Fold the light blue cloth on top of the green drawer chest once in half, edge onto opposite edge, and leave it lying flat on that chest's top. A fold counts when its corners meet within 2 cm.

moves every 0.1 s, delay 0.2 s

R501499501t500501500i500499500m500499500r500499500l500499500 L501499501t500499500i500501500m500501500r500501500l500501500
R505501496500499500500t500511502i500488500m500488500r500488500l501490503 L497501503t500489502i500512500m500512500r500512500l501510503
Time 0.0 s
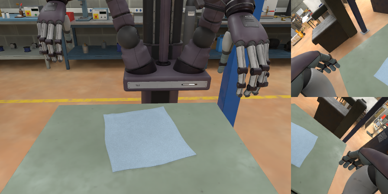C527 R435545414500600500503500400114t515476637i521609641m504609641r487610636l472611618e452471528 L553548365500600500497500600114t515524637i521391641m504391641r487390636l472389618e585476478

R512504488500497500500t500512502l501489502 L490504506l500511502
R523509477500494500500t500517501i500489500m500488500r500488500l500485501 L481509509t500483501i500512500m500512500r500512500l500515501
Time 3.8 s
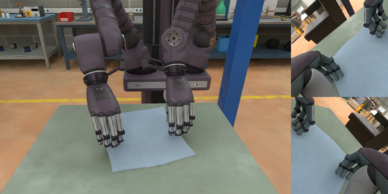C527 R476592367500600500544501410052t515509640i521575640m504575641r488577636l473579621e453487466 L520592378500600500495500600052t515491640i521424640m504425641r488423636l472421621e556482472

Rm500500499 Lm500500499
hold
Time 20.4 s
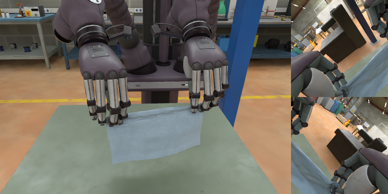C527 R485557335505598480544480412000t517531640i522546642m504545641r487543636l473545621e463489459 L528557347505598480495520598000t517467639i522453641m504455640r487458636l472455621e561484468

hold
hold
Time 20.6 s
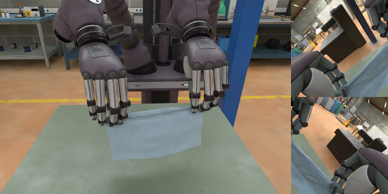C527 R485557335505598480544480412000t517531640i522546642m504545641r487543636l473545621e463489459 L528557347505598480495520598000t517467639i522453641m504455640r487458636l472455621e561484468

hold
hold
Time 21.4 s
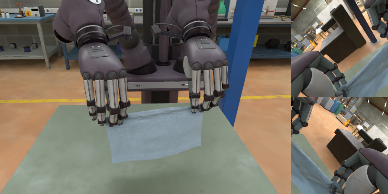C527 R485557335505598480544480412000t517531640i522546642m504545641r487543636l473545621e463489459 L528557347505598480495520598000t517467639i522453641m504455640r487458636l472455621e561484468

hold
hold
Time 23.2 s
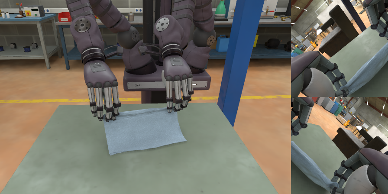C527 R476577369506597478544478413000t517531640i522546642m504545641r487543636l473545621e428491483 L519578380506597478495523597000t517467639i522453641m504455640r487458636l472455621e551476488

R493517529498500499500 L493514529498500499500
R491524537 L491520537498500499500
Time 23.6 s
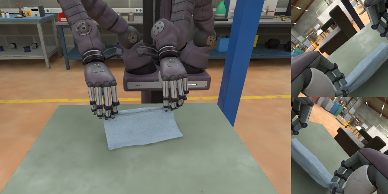C527 R474581377506597477544476413000t517531640i522546642m504545641r487543636l473545621e416499489 L517581388506597476495524597000t517467639i522453641m504455640r487458636l472455621e552475490

R495517522 L495518523
R497512514 L498513515499500500500
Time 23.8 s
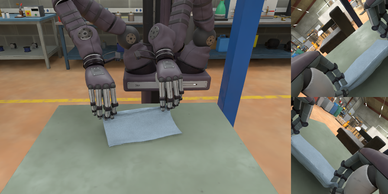C527 R472585382506597475543475413000t517531640i522546642m504545641r487543636l473545621e412503492 L516585394507597475495525597000t517467639i522453641m504455640r487458636l472455621e552475490

R499506508 L500506508
hold
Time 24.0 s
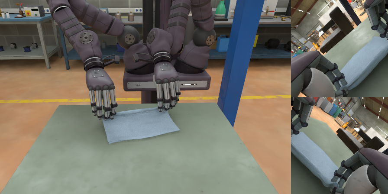C527 R471589387507596473543473414000t517531640i522546642m504545641r487543636l473545621e406510496 L514589399507596474495527596000t517467639i522453641m504455640r487458636l472455621e550475491

hold
hold
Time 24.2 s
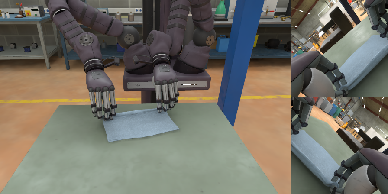C527 R471590388507596474543473414000t517531640i522546642m504545641r487543636l473545621e405511496 L514590400507596473495527596000t517467639i522453641m504455640r487458636l472455621e550475491

Rt501524492i496485493m501492496 Lt501479493i497514494m500506497
Rt502535485i495479489m501489494e496507501 Lt502469486i497519490m501509495
Rt503538483i496477487m501488493e492515501 Lt503465484i497521488m501511494
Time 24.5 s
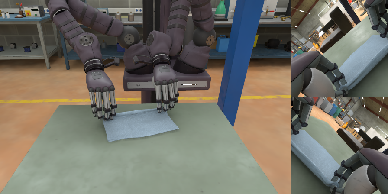C527 R471590388507596474543473414000t517531640i522546642m504545641r487543636l473545621e405511496 L514590400507596473495527596000t517467639i522453641m504455640r487458636l472455621e550475491

Ri497476487m501487493e488522502 Li498523488
Rt502538482e486526502
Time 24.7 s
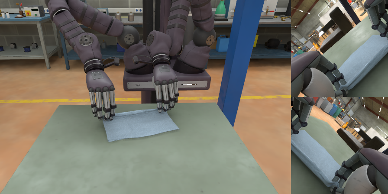C527 R471590388507596474543473414000t517532640i522547642m504545641r487543636l473545621e404513497 L514590400507596473495527596000t515466639i518453641m504456640r487458636l472455621e550475491

Ri495475487e485531501 Lt503465484
Re487530500 Lm501512495
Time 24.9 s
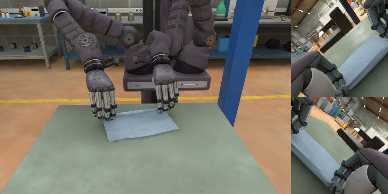C527 R471590388507596474543473414000t517533640i521547642m505545642r487543636l473545621e402517497 L514590400507596473495527596000t516466639i521453641m504456640r487458636l472455621e550475491

R501496502506499502500t500524492i498489494m498500498r498511504l499511504e504494495 L502496501506500501500t501478493i498510495m500499499r498489504l499490504
R500492502513500504500t497485504i500525503m497532503r497539506l498533507 L501492502513500503500t498518505i500474504m499467505r497461506l498467507
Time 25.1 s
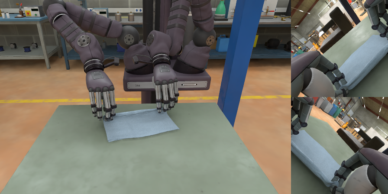C527 R471590388507596474543473414000t517533640i522547642m506545642r487543636l473545621e400522497 L514590400507596473495527596000t517465639i522453642m504456640r487458636l472455621e550475491

R498485507518500506500t497450500i502554501m499553502r496559501l497552501e543425492 L499486507518500505500t498548502i502445501m498446503r496441501l498445500
R497483515519501506500t499442498i501557499m500554499r502552496l499546495 L497484515519500506500t498561497i501441498m500445499r502448496l501455496e514493510
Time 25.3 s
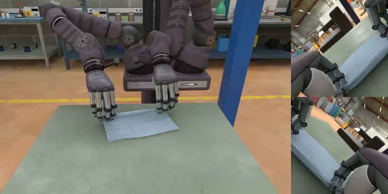C527 R471590389506597477544477413000t517534640i522548642m504547642r486549638l472552624e402517496 L514590400507597477495524597000t517465639i522452642m505454641r486451638l472449624e550475492

R495484526517500505500t500458494i498536496m501531496l502528493 L492485526517501506500i498463495l503475494e519492508
R494489534515500503500t500483495i497515496m500516496r504511497l503513495 L491490534515501505500t500518495m500485497r504488497l502488495
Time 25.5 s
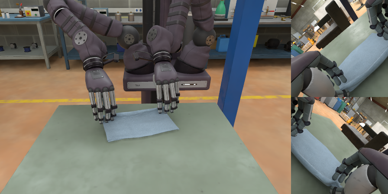C527 R470588390503599488544488411067t515503644i524584646m503585645r483591641l470588626e410504495 L514588401504599488494512599066t515495644i523414645m503414645r483410641l470410626e552473494

R493497535512500503500t500495498l502507497 L492498534512500503500m500494498l500492496
R494505530509500502500l500505498 L493506530509500502500m500497499
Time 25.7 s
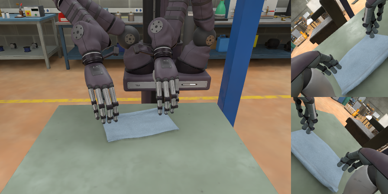C527 R469585395500600498544498410112t515478638i522606642m504605642r487608637l471605621e413499497 L513585406500600498494502600114t515522638i522392641m504394641r487392637l472396622e556472495

R496512522506500502500m500501500r500501500 L496513521
R498516514 L498516513503500500500
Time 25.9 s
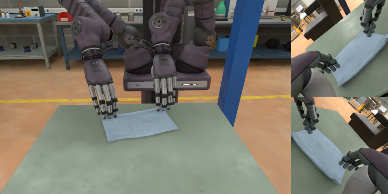C527 R467585401499600505544505410114t515476637i521609641m504609640r488609636l472609619e414498500 L511585413498600505494495600114t515525637i521391641m504391641r488390636l472391619e558471495

R499514507 L499513508
L500507504
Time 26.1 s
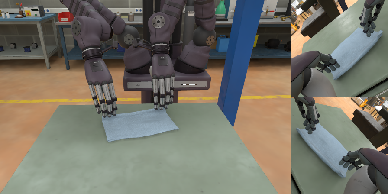C527 R466587405498600508544508411114t515476637i521610641m504610640r488610636l472610619e414497500 L510587416498600508494492600114t515525637i521391641m504390640r488390636l472390619e557471495

hold
hold
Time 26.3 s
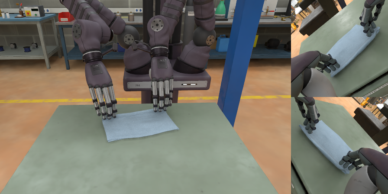C527 R466589406497600509544509411114t515476637i521610641m504610641r488610636l472610619e414497500 L510589417498600508494491599114t515525637i521391641m504390640r488390636l472390619e556472495

hold
R501489502 L501490501
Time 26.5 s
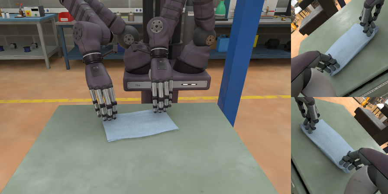C527 R466590406498600509544509411114t515476637i521610641m504610641r488610636l472610619e414497500 L510590417498600509494491599114t515525637i521391641m504390640r488390636l472390619e556472495

R501478502 L501479502
R500461504498500499500e499497519 L500462504498500500500
R500450506496500499500e495501526 L500450506496500500500
